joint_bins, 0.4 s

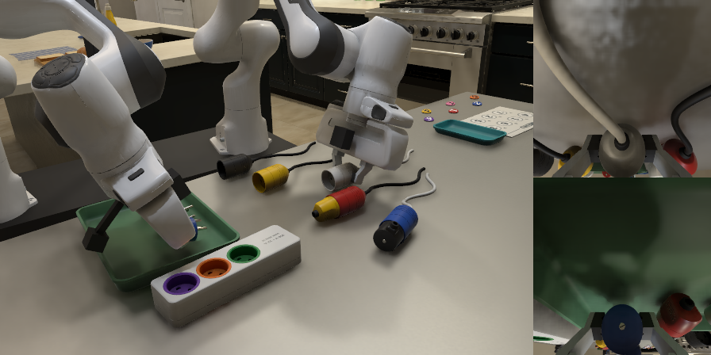R joints 14 36 3 91 26 50 -91, 731 -112 39, -1 38 -93, -100 -1 0, 36. L joints 12 29 -7 105 35 49 -106, 701 248 25, 1 -38 -93, 100 4 0, 40. Camera 1352 -289 400, -80 44 -41, 51 86 -6

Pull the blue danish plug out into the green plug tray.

128 130 129 128 129 124 126 171 128 129 128 128 128 128 128 199
